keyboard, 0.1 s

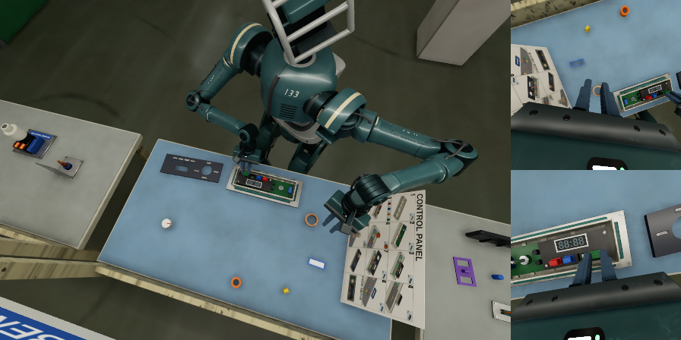R -66 980 417, -11 92 -37, -96 -1 26, 17. L 211 743 130, -26 93 -24, -69 0 73, 18. Base. Camera 1873, -2 92 39, 100 2 0

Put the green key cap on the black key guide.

R> f3 x7
